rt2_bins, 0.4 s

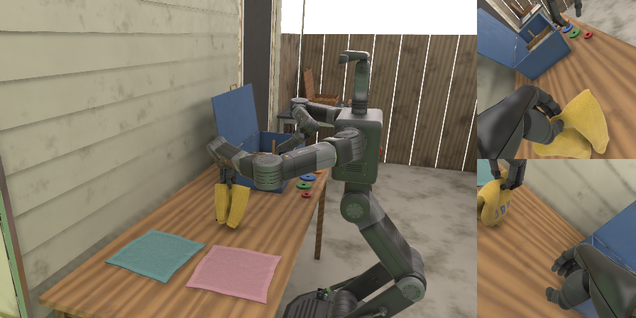R 310 -67 998, 0 -1 -100, 100 2 0, 29, tips 15 25 124, 21 69 125, 4 69 125, -13 70 122, -28 72 109. L 476 187 968, 0 1 -100, -5 100 1, 3, tips 16 -41 122, 21 -58 125, 4 -59 124, -13 -56 122, -28 -57 110. Base. Camera -62 1545 1572, 33 -89 -31, -94 -35 1

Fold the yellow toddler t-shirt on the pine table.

0 128 128 128 128 128 128 177 128 128 128 128 128 128 128 128 128 128 128 128 128 128 128 128 129 152 127 127 150 255 128 128 128 128 128 128 128 128 128 128 128 128 128 128 128 128 128 128
